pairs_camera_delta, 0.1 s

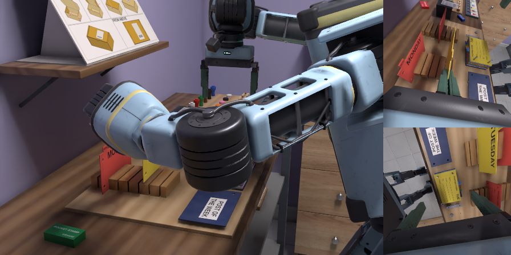R 92 -82 1116, 0 95 31, -95 -10 30, 110. L -109 45 1040, 24 40 89, 95 9 -30, 1. Base. Camera 1357, 0 -95 -31

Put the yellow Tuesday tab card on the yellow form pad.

R: position x=+0 y=+0 z=+0 | L: position x=+0 y=-5 z=-2 rotation rx=+0.1 ry=+0.0 rz=+0.0 grip=-1
